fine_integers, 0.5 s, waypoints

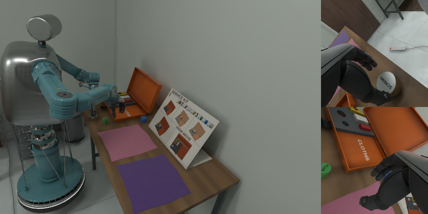R 419 -307 117, 0 0 -100, 82 58 0, 50, tips 15 14 124, 21 80 125, 4 79 125. L 307 -140 64, 0 0 -100, 22 98 0, 65, tips 15 -9 125, 21 -88 126, 4 -90 126. Base. Camera 68 -1273 730, 50 73 -47, 85 -51 12
41897,-30667,11747,14411,27900,30,5021,1517,1415,12437,2102,7951,12534,438,7923,12544,30725,-13962,6432,3435,31196,8,6534,1513,-881,12493,2095,-8828,12577,426,-9001,12552,0,0,0

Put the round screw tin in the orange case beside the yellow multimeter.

41919,-30663,11738,14412,27900,27,5014,1501,1430,12437,2062,8004,12531,346,7991,12537,30450,-13950,2863,3969,31182,89,7156,1537,-359,12413,2092,-9001,12503,428,-8998,12528,0,-15,-3
